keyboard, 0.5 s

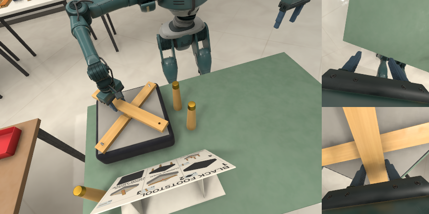R -286 585 443, 1 100 0, -52 0 -85, 50. L 496 451 723, 1 100 0, -93 0 -38, 75. Base. Camera 752, -12 81 57, 99 14 0

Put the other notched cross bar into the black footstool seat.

R> f12 x10
